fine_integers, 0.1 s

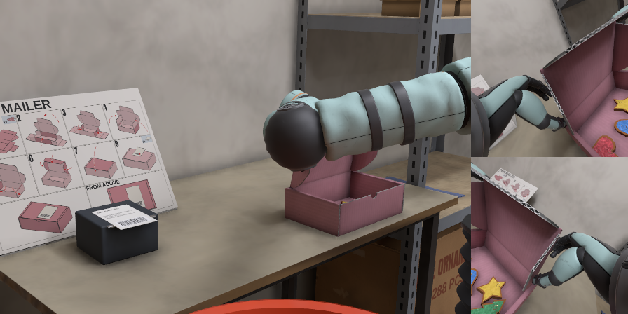R 549 -82 142, 17 42 -89, 92 25 29, 48, tips 12 8 105, 18 69 105, 4 69 105. L 550 144 142, 16 -42 -89, -92 26 -29, 48, tips 12 -8 105, 18 -69 105, 3 -69 105. Base. Camera -323 1104 471, 72 -65 -25, -67 -74 1
54893,-8186,14210,-17300,-23895,-6801,4849,1240,789,10499,1773,6897,10520,350,6900,10486,54997,14402,14158,17152,-24024,6780,4845,1204,-783,10477,1771,-6873,10512,347,-6905,10522,0,0,0

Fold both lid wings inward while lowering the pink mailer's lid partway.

54851,-7866,14167,-17185,-23819,-6972,4516,1293,992,10447,1773,6697,10520,350,6700,10487,54857,14044,14167,17100,-23881,6930,4493,1353,-1032,10479,1771,-6673,10512,347,-6705,10522,2,15,0
